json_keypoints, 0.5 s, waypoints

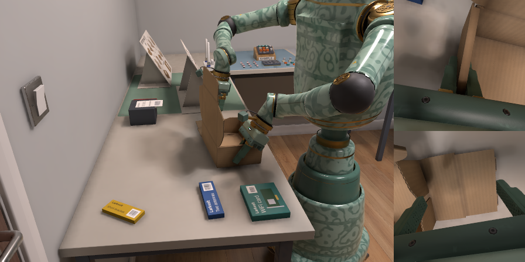R 456 -148 887, 23 2 -97, 2 -100 -1, 110. L 469 158 832, 59 -2 -80, -3 -100 0, 9. Base. Camera 781 1019 1370, -19 -88 -43, -97 23 -4
{"right": {"points": [428.4, -150.5, 1003.8, 454.2, -83.2, 887.9, 457.3, -213.1, 886.1]}, "left": {"points": [397.9, 160.1, 928.1, 468.7, 143.3, 831.6, 469.6, 172.1, 831.5]}, "base": [0.0, 0.0, 0.000]}

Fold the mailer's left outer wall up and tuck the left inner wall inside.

{"right": {"points": [388.9, -141.0, 964.9, 392.5, -72.3, 847.1, 386.2, -202.1, 843.0]}, "left": {"points": [366.4, 202.8, 922.2, 437.7, 183.8, 827.1, 440.1, 203.6, 827.1]}, "base": [-0.2, -0.1, 0.000]}
